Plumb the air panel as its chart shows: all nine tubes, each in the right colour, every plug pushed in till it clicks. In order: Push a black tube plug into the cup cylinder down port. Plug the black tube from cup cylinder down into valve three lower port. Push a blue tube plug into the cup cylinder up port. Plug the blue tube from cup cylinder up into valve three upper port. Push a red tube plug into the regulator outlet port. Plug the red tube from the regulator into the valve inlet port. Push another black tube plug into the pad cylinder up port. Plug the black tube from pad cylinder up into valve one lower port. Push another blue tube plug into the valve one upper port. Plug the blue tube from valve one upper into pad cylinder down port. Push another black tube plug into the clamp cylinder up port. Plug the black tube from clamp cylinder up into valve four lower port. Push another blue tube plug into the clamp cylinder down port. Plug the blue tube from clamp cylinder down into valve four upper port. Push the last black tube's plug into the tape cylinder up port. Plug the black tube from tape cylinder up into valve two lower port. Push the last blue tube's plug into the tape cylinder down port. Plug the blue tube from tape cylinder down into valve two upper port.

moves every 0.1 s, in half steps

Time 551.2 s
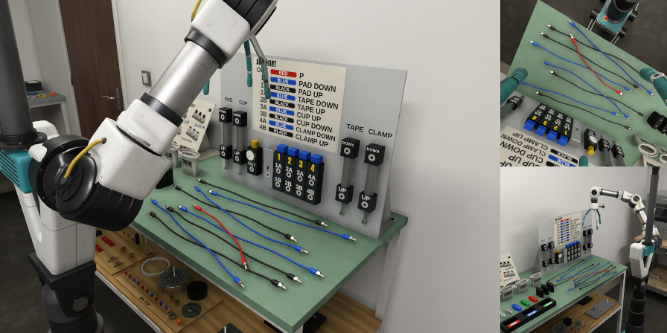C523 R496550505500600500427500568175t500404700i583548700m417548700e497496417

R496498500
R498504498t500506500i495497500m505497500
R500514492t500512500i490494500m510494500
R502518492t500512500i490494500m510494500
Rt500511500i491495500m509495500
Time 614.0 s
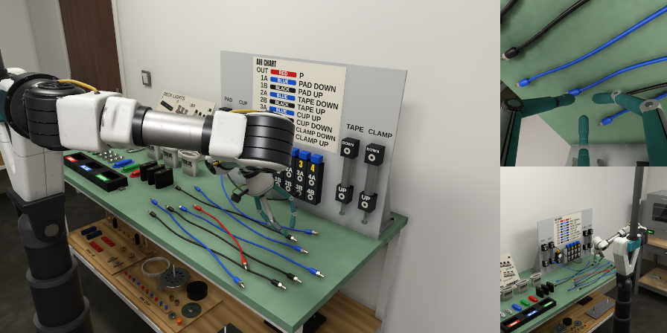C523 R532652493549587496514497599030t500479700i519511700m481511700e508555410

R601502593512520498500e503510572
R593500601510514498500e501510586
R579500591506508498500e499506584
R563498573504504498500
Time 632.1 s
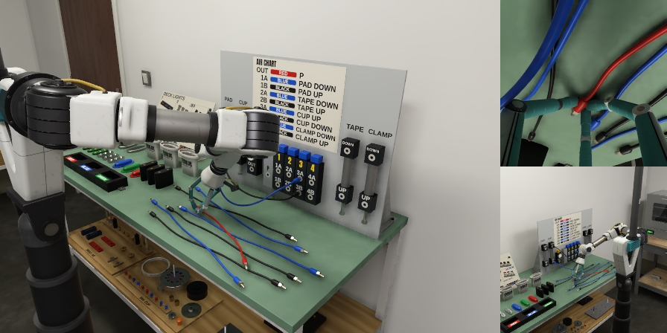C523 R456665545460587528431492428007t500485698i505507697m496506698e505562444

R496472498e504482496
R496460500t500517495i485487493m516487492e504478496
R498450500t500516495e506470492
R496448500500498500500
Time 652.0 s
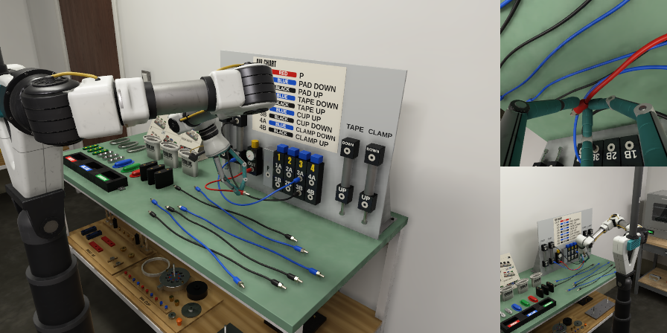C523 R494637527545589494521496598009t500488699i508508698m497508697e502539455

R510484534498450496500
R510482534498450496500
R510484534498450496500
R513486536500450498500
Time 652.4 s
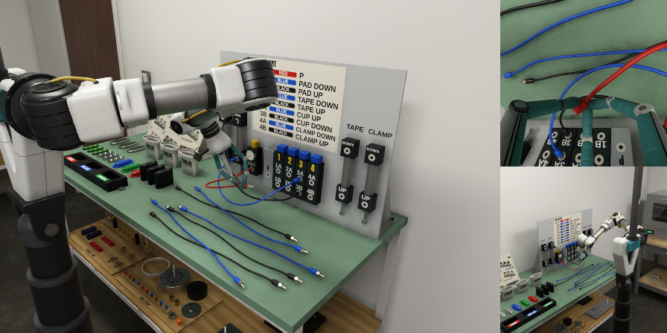C523 R496635533546589505496497600009t500488699i508508698m497508697e502537453

R513486536500448498500
R513484536500448498500
R515486536500448496500e508490472
R515488536500450496500e506488476
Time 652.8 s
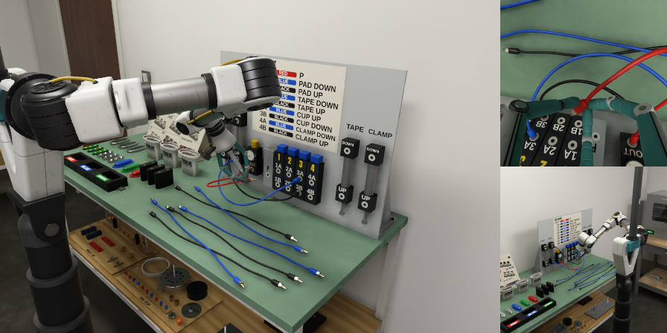C523 R499632540543588520463497593009t500488699i508508698m497508697e504535449

R517492536500450496500
R517494538500450498500
R519498538498450498500
R523502542498450498500
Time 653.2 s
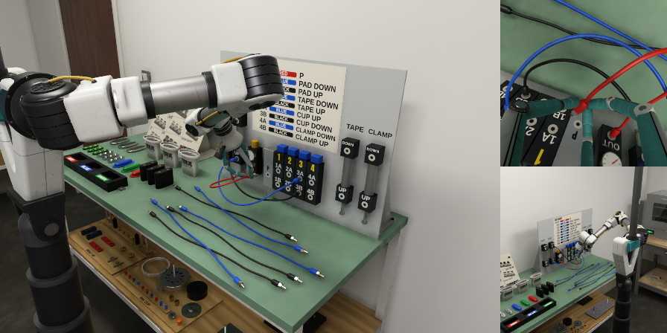C523 R502632547537588531438499579009t500488699i508508698m497508697e504534446

R531518548500460498500
R537532553500470498500
R535540550
R527538540
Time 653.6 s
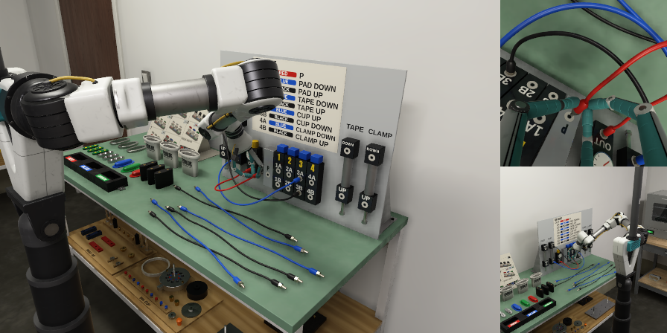C523 R507636556532588537424500565009t500488699i508508698m497508697e504537447

R514524524
R504512510502498500500e498506508
Re500500500
hold
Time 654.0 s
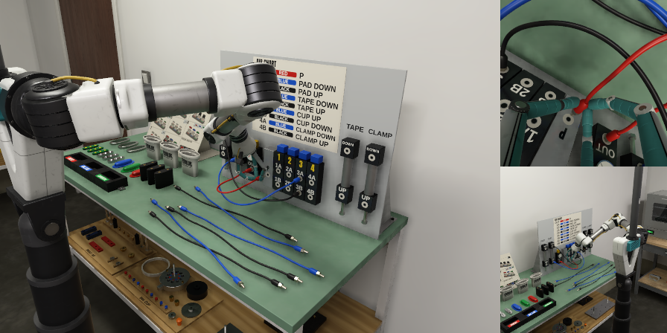C523 R510640559531587537423500564009t500488699i508508698m497508696e504539450

hold
R500498502502498498500
R504498506502494496500
R508500510502494496500
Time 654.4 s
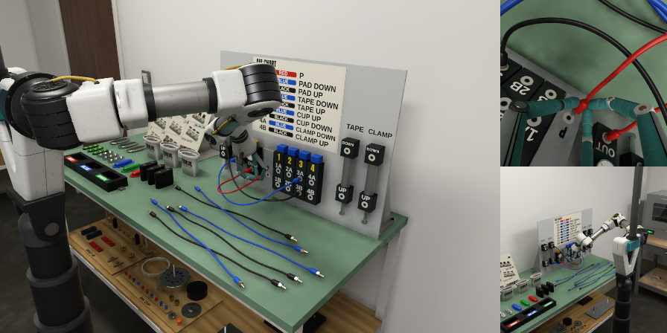C523 R510640560531587539422500563008t500487699i507508698m498508696e504539450

R510498512
R508498512i476482487m518481489
R506496512m519482488
R506496512
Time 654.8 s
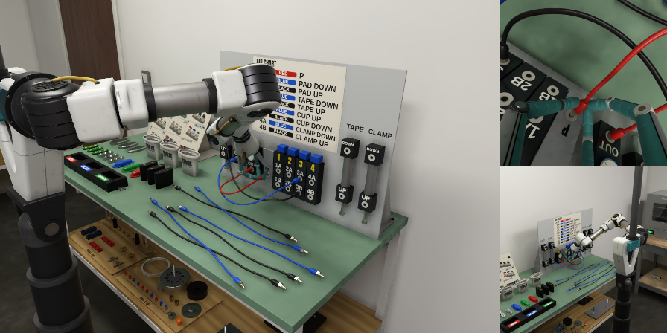C523 R512640562531586539421500562008t500488699i507508698m499508696e504539450

R508496514
R508498514
R510496514
hold
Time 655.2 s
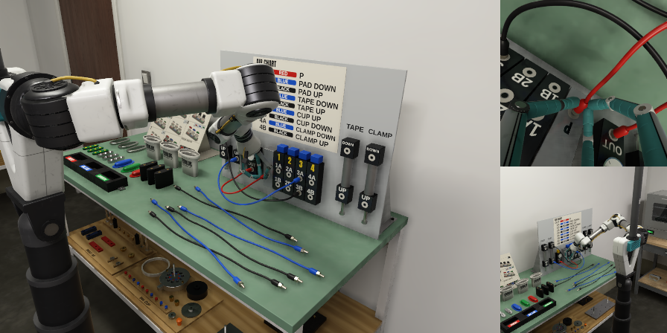C523 R513640563531586539421500562008t500488699i507508698m499508696e503540452

hold
R504496506
hold
hold
R500498502t500518493i481485491m514486492
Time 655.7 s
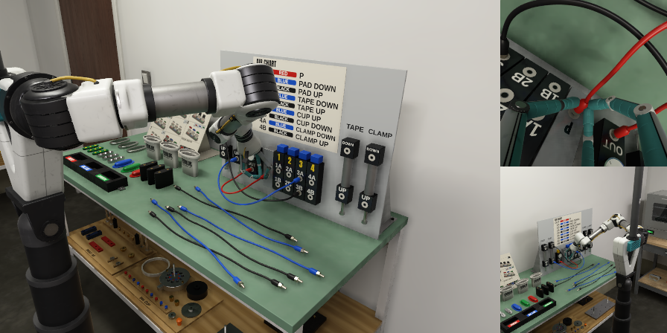C523 R514640563531587539421500562008t500488698i507508698m499508696e503540452

R498498500t500506498i493495498m505495498
R496498500t500499500i501500500m499500500
R496498498t500499500i501501500m499501500
Rt500499500i501501500m498501500
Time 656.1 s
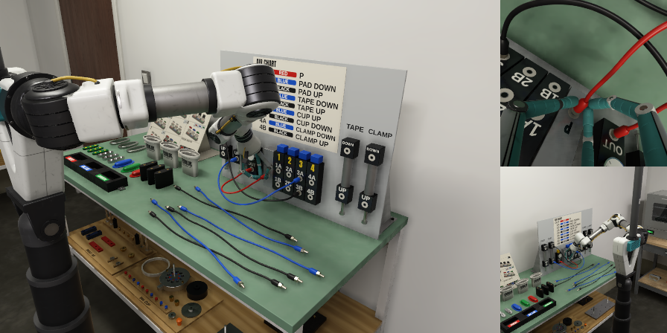C523 R514640563531586539421500562012t500485699i509509698m498509696e503540452

Rt500499500i501501500m498501500
R492496496492502506500t500495500i505502500m493503501
R490496496484506512500t500493500i507501500m489502502
R486494496478508518500t500496501i507501501m489501503
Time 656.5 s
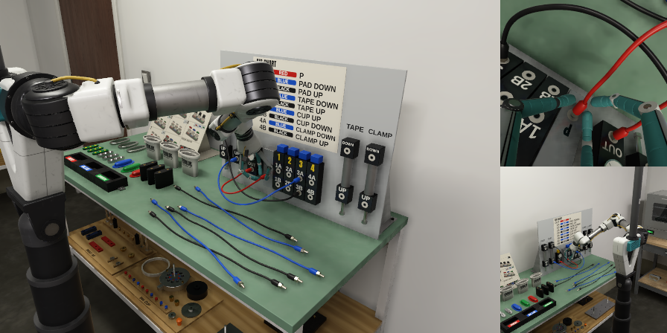C523 R513640562528589535422500563024t500479699i515511698m489511698e503539453

R484496498476508520500m492500502
R484496496474508522500i502500501m495500501e479482546
R484496496476508522500t500503500i499498501m500497501
R488496494482506516500t500506499i496497500m503497500
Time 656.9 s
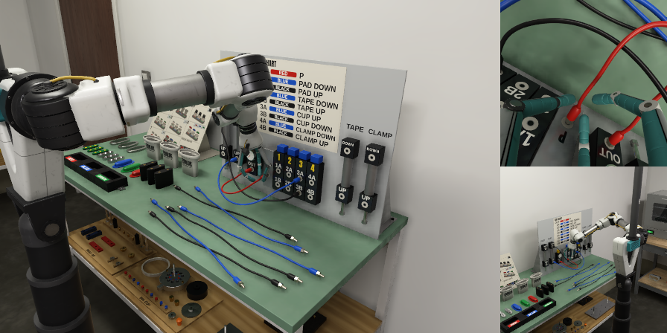C523 R511641561520595522425500566028t500480700i517511700m483511699e499535460

Rt500506500i496497500m504497500
R496498494t500505500i495497500m505497500
R498498496t500505500i495497500
R500498498t500506500i495497500m504497500
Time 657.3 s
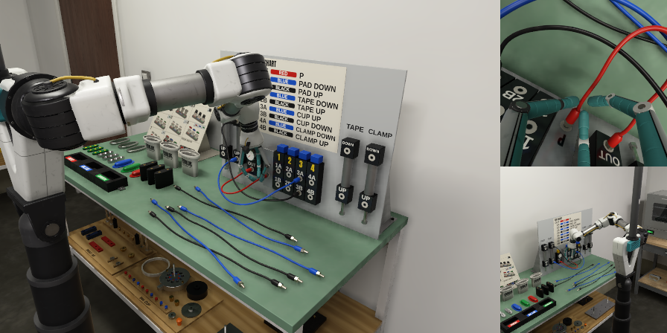C523 R510641560516597518426500567013t500486700i511506700m489507700e499535461

R500498500t500506500i495497500m505497500
R500498500t500507500i495497500
Rt500508499i495497500m505496500
Rt500503498i494496499m505495499
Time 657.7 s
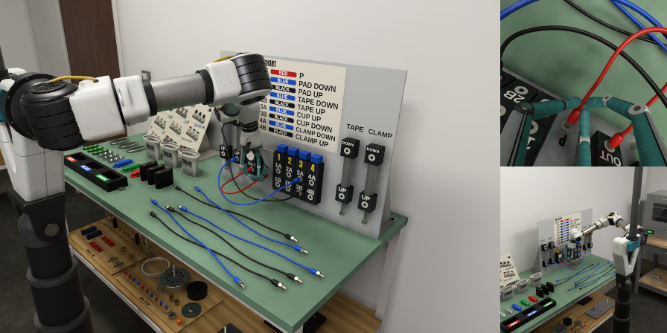C523 R510641560516597518426500567007t500489701i508505701m492507701e499535462

R498498502i493495499m506494499
R500494504i493495499m506494499
R502492506t500503499i493496499m505495499
R504492508t500503499i496497498m502497499
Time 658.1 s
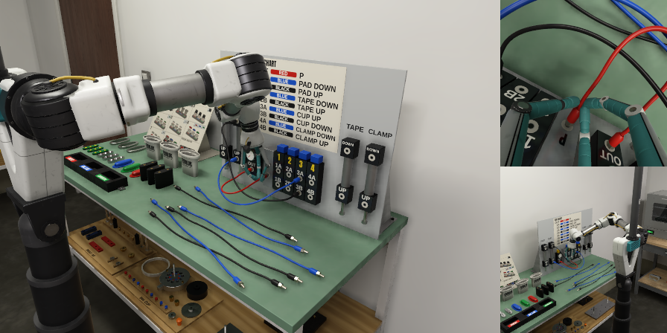C523 R510641560516597518426500567003t500487700i505503701m497504701e499535462

R506492512t500518493i478487488m519487489
R508494514t500533485i461477475m536477477
R510494516t500543478i449471463m547471465
R512494516
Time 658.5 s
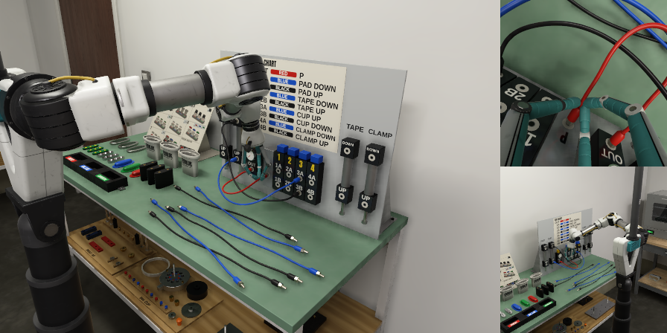C523 R511640561516597517426500567000t500489699i505501700m499503699e498536463

R514492518
R514492518502500498500
R514492518
R512494518
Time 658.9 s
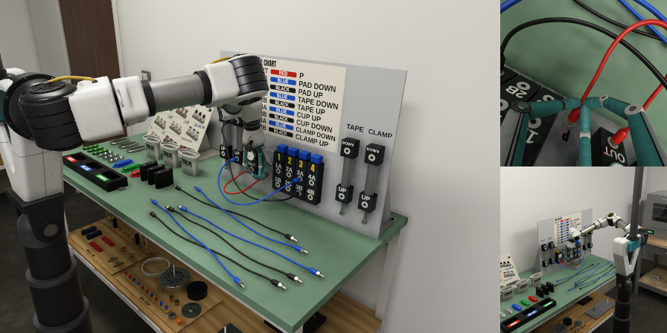C523 R512640562516597517426500567000t500489699i505501700m500502698e497536464

R514492520m544472468
R510494514
R504494508
R500494504
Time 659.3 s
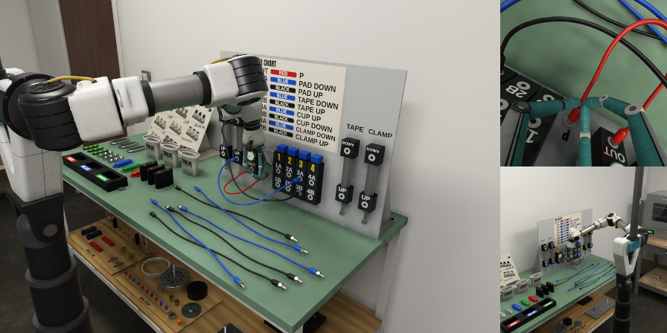C523 R512640562516597517426500567000t500489699i505501700m501502697e497537464

R498494500
hold
hold
hold
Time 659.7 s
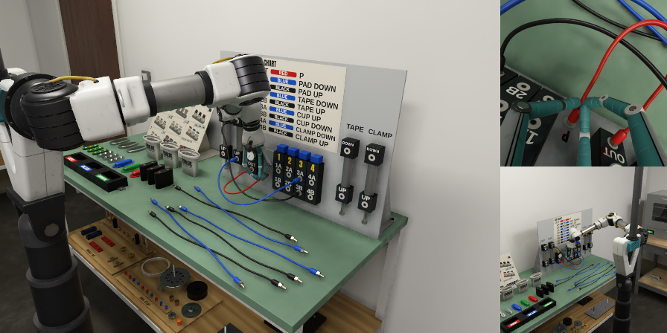C523 R512640562516597517426500567000t500489699i505501700m500502698e498536463

Rt500541479i449473464m543473469
Rt500531486i461480476m531480480
Rt500511495i487495492m507494495
Rt500497500i506506499m488505502
Rt500495500i509507499m485506502
Rt500495501i510507500m483506503
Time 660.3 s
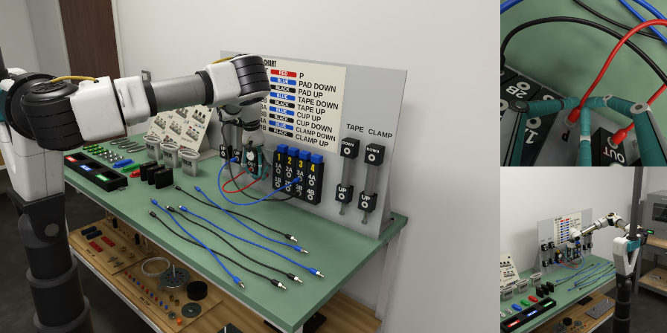C523 R512640562516597518426500567010t500486699i510506699m493506698e498536463

Ri506503500m486504502
Rt500499500i501500500m495501501
R494494496t500497500i502501500m497501500
R486480486t500496500i503502500m497502500e504484490
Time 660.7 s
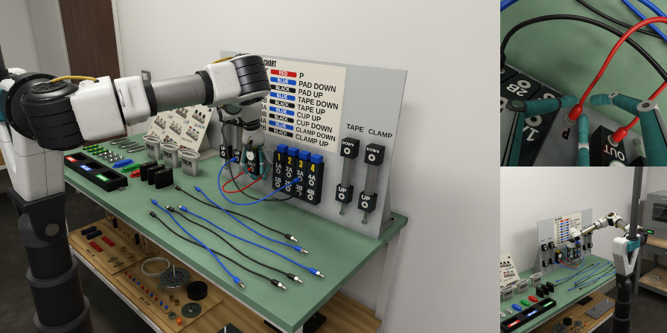C523 R512640562516597518426500567024t500482700i515509699m482510700e498536463

R474464472500498500500m497502499e508468476
R453456451502490500500m499501500
R435460431504478502500m501499500
R429474423506466502500m502499500
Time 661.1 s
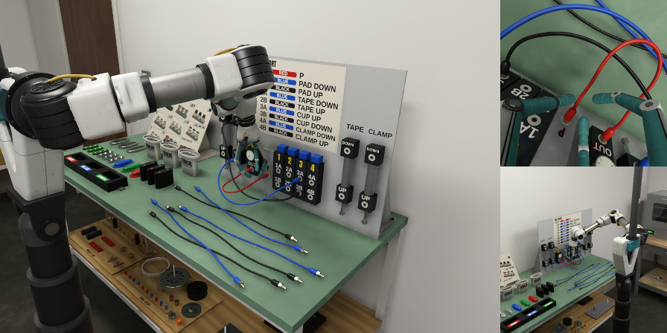C523 R506634556516597520423499564031t500479700i518511699m480512700e500530456

R431484425508458504500
R431494435508452504500e523496416
R429498443508450504500
R425500455508450504500
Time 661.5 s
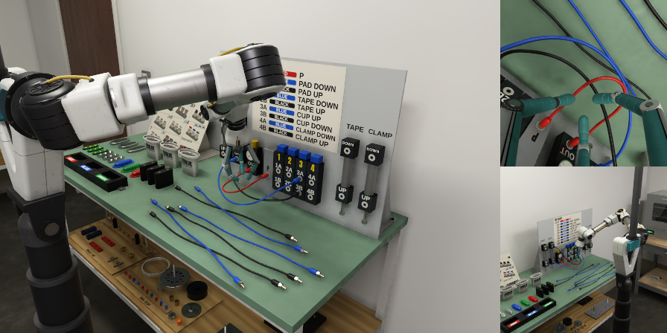C523 R495632545508596528409496542030t500479700i518511699m481511700e505529441

R419504463508450504500
R418508475508450504500
R416510483508450504500
R414510491508450504500
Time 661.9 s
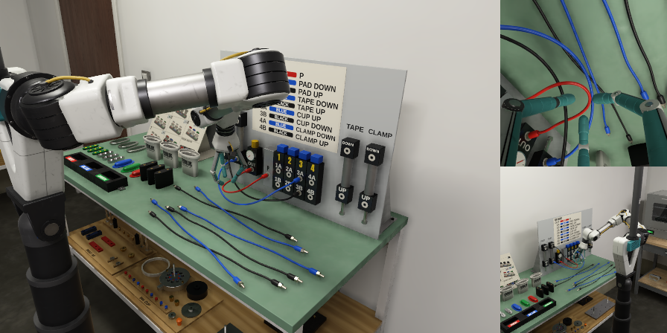C523 R481634540497594533401492514030t500479700i519511699m481511700e506531434

R414512497508450504500e502510498
R414512499508450506500e500508506
R414514501508450506500e500510510
R414514501510450504500e500512512
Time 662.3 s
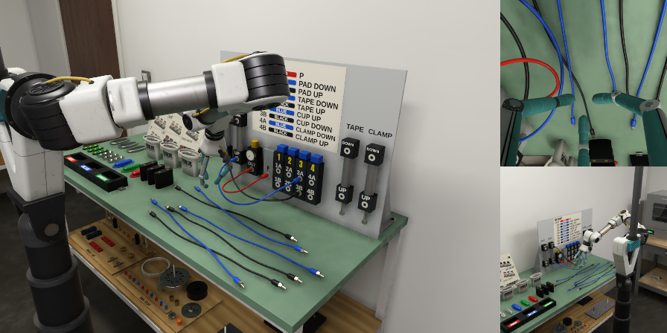C523 R467636540485593535402490485030t500479700i519511699m481511700e506532436

R412514501510450504500
R414514501510450504500
R414514503510450504500
R414516503508450504500
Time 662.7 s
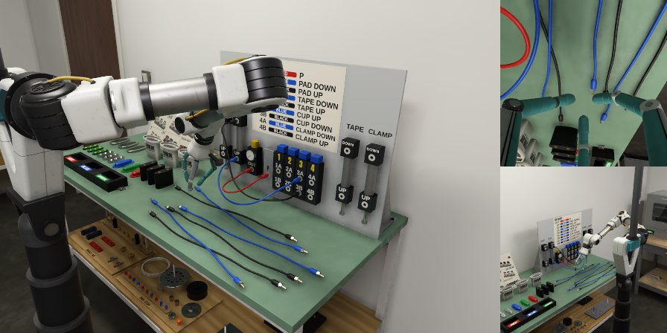C523 R454638540475591534409490460030t500479700i519511699m481511700e506534440

R416520505508452504500
R416532509508452504500
R420548511508454504500e487534556
R434562515508466502500e487538554
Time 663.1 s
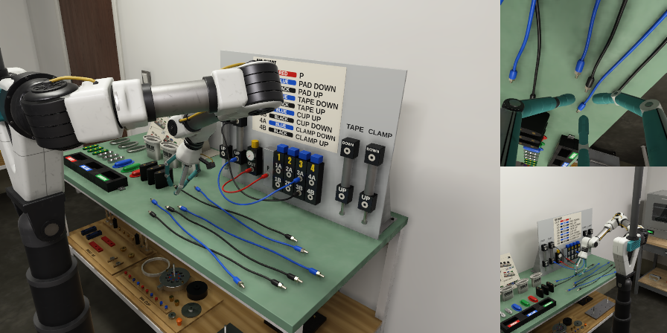C523 R438643541463588529426491433030t500479700i518511699m481511700e504538448

R454566515504480502500e489540544
R474546510e492534526
hold
R494506500
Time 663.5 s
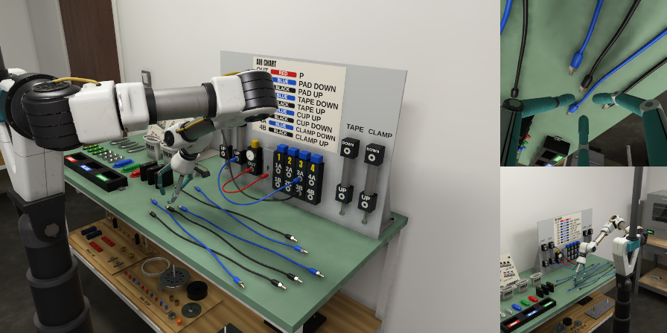C523 R432652543459587527432491427030t500479700i519511699m481511700e502544454

hold
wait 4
R496500498
hold
hold
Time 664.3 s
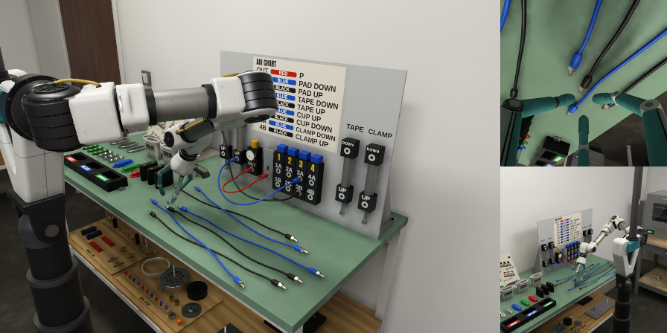C523 R432652542459587527432491427030t500479700i519511699m481511700e502544454

R498500500
hold
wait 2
R502512500500494500500
R506526502500490500500
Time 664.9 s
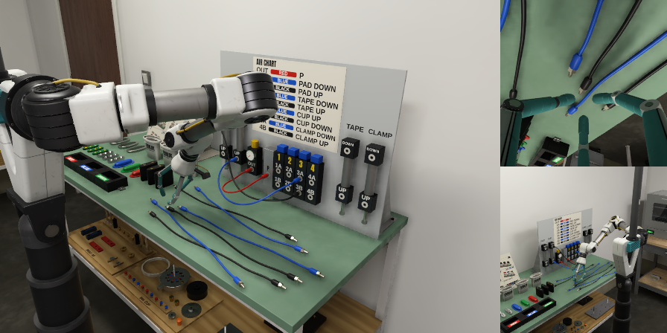C523 R432653542459587527433491426030t500479700i519511699m481511700e502544454

R508538502500488500500
R506542502500490500500
R500540500
R496538498
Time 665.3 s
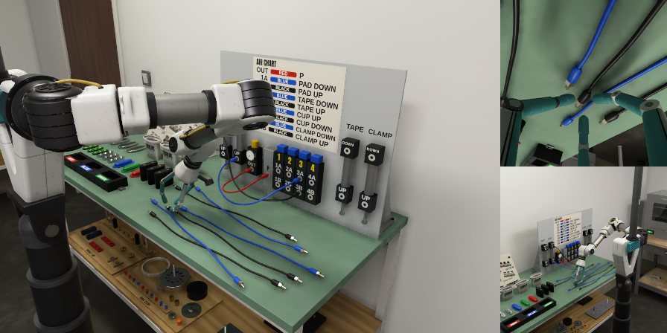C523 R433660543457587524438491422030t500479700i519511699m481511700e502548456

R496524500
hold
R492502494502500498500
R488500490t500503500i498499500m502499500
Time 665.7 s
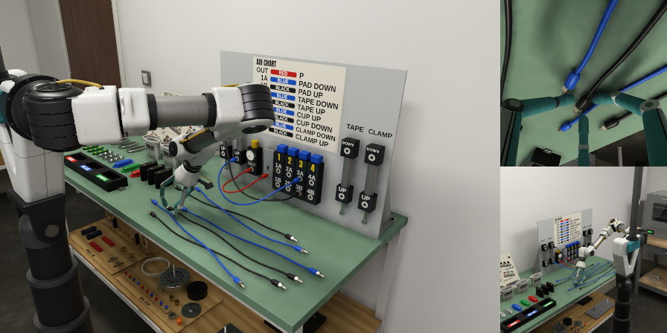C523 R433663542457587524438491422029t500479700i518511699m481511700e502551457

R488504492t500506500i497498500m504498500
R490508500500500500500i497498501m504498500
R494510504t500506500i497498501m504497500
R496512504t500506500i497498501m504497500e496506508
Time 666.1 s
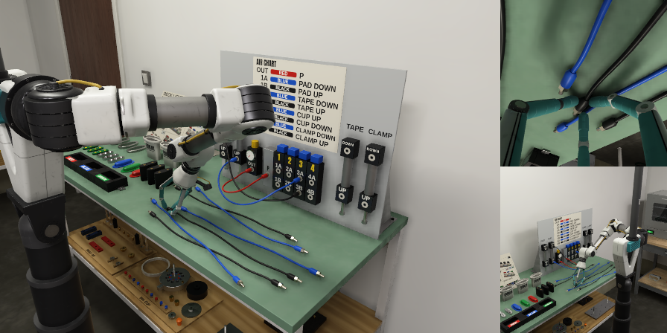C523 R432664542457587525438492422018t500485700i512509699m486508699e501551457

R496510500t500501500i503500501m504497500e498504504
Rt500503499i502498501m501499500e500502500
Rt500512496i491491497m513493495
Rt500522492i480485491m524486489
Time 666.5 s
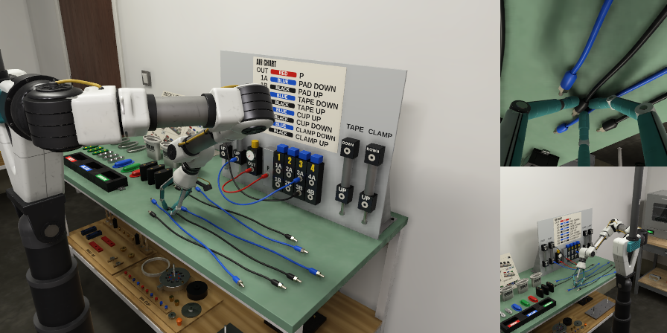C523 R432664542457587525438492422012t500487700i508509698m490508699e501551457

R496506500t500527488i473481486m531482484
Rm525482486
R496496498
R496488498t500525490
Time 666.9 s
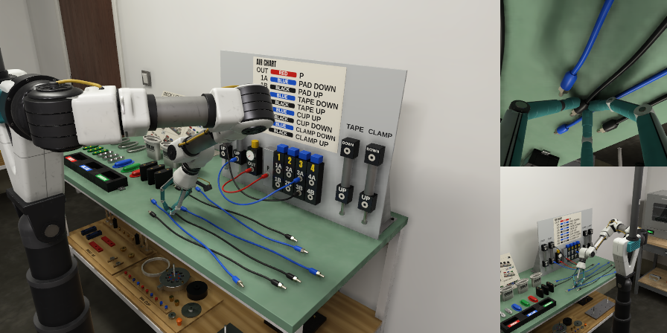C523 R432665542457587525438492422009t500489698i506510698m496509697e501551457

R496474498
R496462500t500518494i484484492m514486493
R496450500i485485492m513486493
R496448500
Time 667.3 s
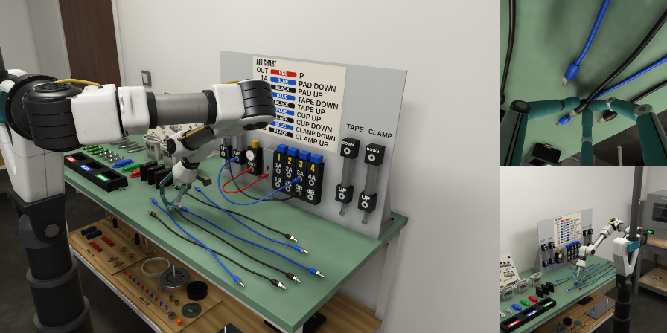C523 R432659542457587525438491422009t500488699i506510698m496508697e502548456

R496460500
hold
hold
hold
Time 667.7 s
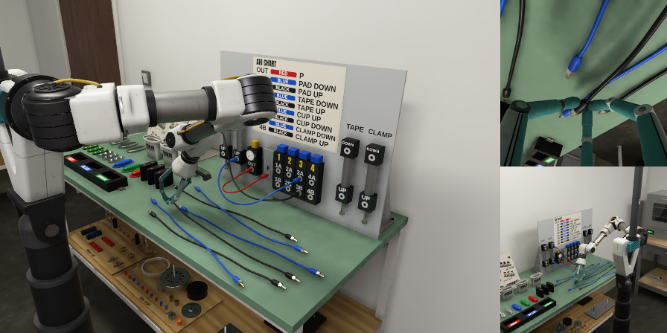C523 R432655542457587525438491422009t500488699i506510698m496508697e502546455

hold
R498476504500510500500e500482496
R502458510500520498500e502472490
R508448522500532498500
R512454534500540496500
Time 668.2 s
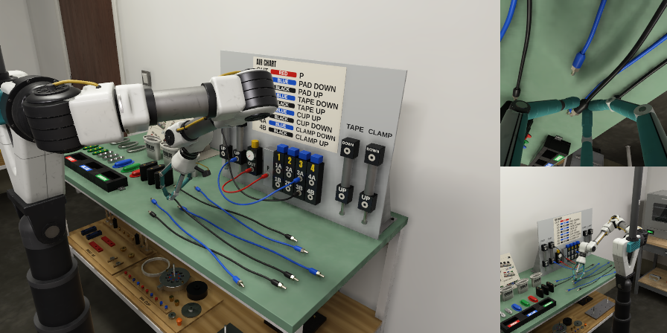C523 R433650544460587528431492428009t500488699i506510698m496508697e502542454

R517462544500546496500
R519468550500548496500
R519472552500550498500
R519476552500550498500
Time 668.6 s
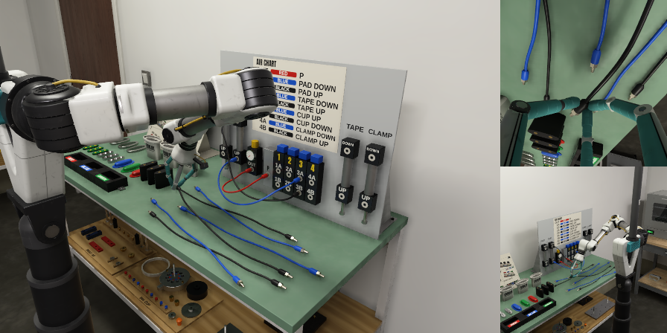C523 R437644552471588537414493449009t500488699i506509698m496508697e502542455

R521478554500550496500
R521478556500550496500
R521478556500550496500
R519478556502550496500
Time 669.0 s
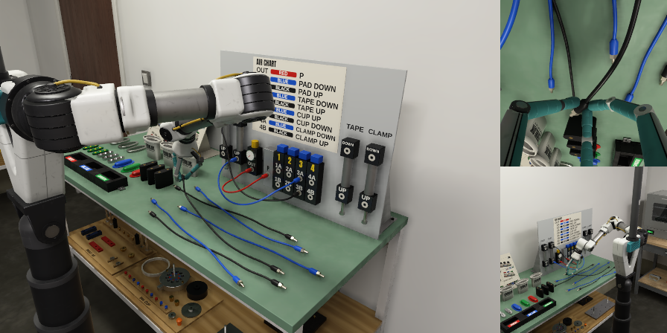C523 R442641561484589543403494476009t500488699i506509698m496508697e501545459

R521476556502548496500
R519478556502548496500
R519478556500548496500
R519478556500550496500
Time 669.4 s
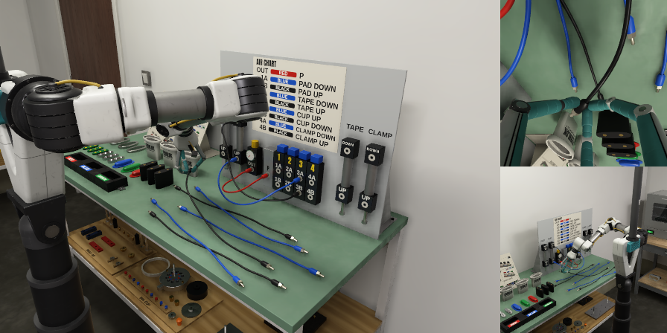C523 R446638571498589546400496503009t500488699i506509698m496508697e497547466

R521478558500550496500e469496556
R521478558500550496500e465496557
R521480558500550496500e463494561
R523484558500550496500
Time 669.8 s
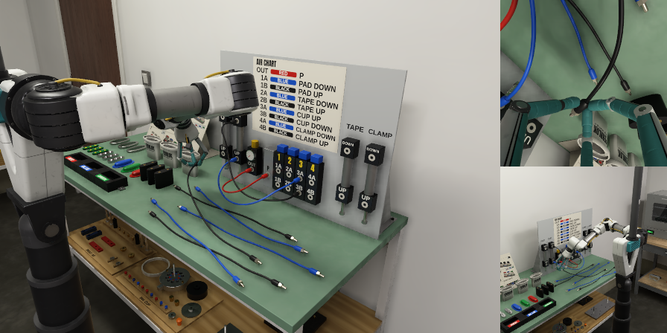C523 R451635580513589544405498531009t500488699i506509698m496508697e492546475

R525486560500548496500
R529490562500546496500
R537496565500538496500
R545502567500528496500
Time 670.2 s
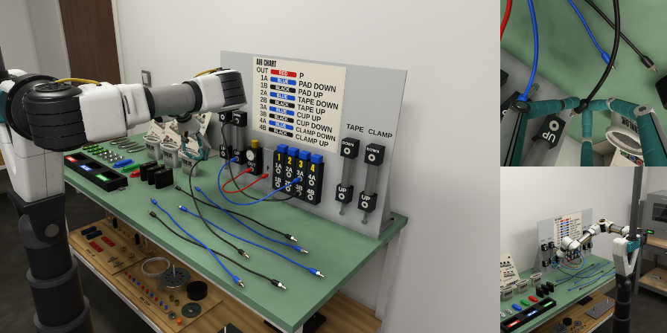C523 R457633590525589539417500555009t500488699i506509698m496508697e484547485

R545508559
R539510547
R524506528
R510500512502500500500
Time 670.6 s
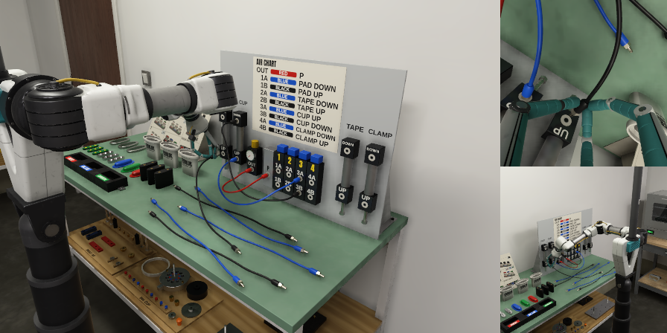C523 R465635599528589536420501561009t500488699i506509698m496508697e479550490

R500498502
hold
hold
R500500506500498500500
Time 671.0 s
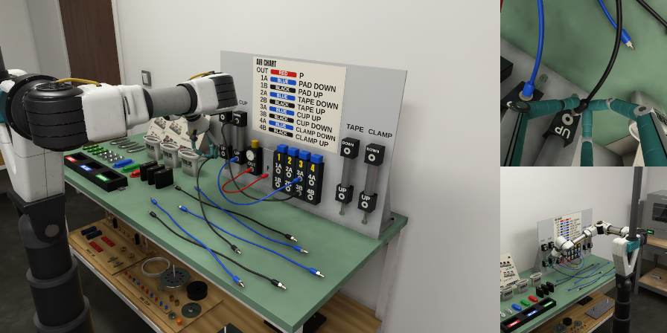C523 R465635599528588537420500561009t500488699i506509698m496508697e479550490

R504498510e494494506
R508498514498498500500e490496510
R508496512498498500500
R508498512
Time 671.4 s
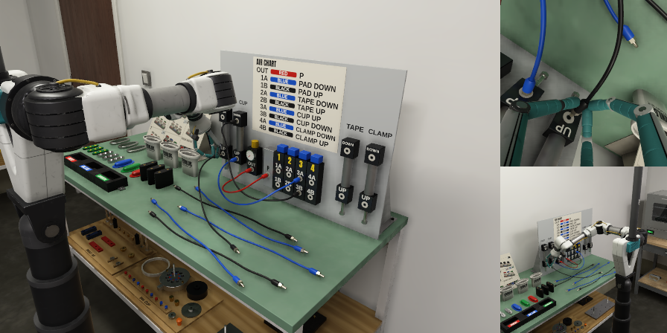C523 R466635601528589537420500560009t500488699i506509698m496508697e478549491

R508496512
R510496512
R508498512
R508498514
